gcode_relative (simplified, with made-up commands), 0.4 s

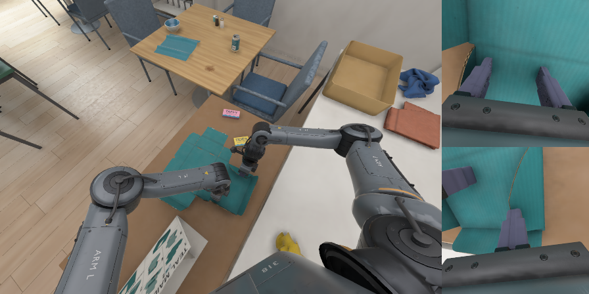R 341 -206 58, -16 22 -96, 59 -76 -27, 0. L 315 -65 15, 0 0 -100, 61 -79 0, 70. Base. Camera 215 -25 810, 38 -18 -91, -42 -91 0

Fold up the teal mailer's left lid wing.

T1 G91 G1 X-0.6 Y0.3 Z14.9
T2 G91 G1 X0.0 Y0.0 Z0.0 A0.0 B0.0 C0.0 S70.0
